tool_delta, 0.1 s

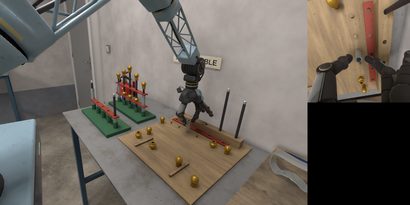R 198 383 763, 5 100 3, 88 -6 47, 35, tips 0 -30 176, 30 125 157, 0 28 178, -30 124 157. Camera 466, 1 36 93, 100 -4 0

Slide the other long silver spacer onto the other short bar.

R499499507500500501501t500500500i500500500m500500500r500499501
